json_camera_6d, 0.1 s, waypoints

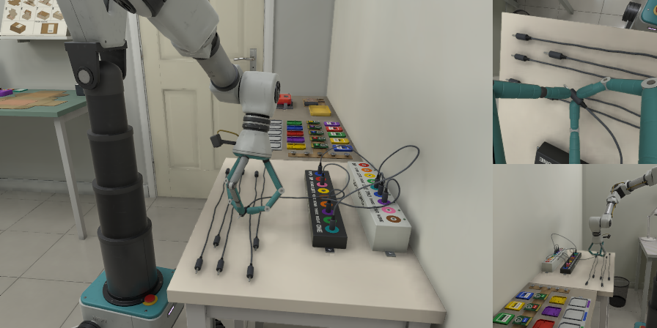R -9 128 763, -14 99 5, 39 1 92, 11, tips 0 -13 166, 9 4 167, -11 6 166. Base. Camera 426, 0 -93 -38
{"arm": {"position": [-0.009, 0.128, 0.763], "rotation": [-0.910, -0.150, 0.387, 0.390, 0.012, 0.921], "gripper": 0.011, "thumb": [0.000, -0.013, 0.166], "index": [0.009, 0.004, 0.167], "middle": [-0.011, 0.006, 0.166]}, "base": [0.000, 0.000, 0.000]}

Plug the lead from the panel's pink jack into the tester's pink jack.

{"arm": {"position": [-0.009, 0.096, 0.752], "rotation": [-0.882, -0.167, 0.441, 0.451, -0.025, 0.892], "gripper": 0.000, "thumb": [0.000, -0.008, 0.164], "index": [0.001, 0.001, 0.163], "middle": [-0.004, 0.003, 0.164]}, "base": [0.000, -0.001, 0.000]}
